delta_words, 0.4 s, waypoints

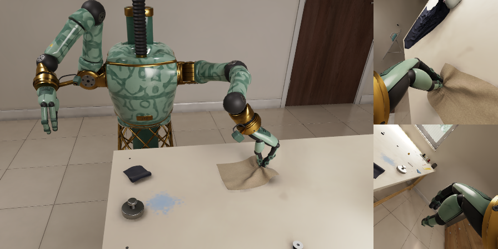R -344 382 684, 8 94 -34, 23 -34 -91, 25, tips 11 4 105, 17 36 99, 3 46 105. L 222 473 675, 0 100 2, -100 0 -3, 0, tips 11 -34 105, 18 -40 105, 4 -39 106. Camera 505, 1 47 88, 100 -2 0

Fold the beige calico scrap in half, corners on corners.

R right 0 tipaway 0 open 1t500500500i500500500m500500500 L left 1 up 7 near 1 open 1t504476489i498513494m501509495
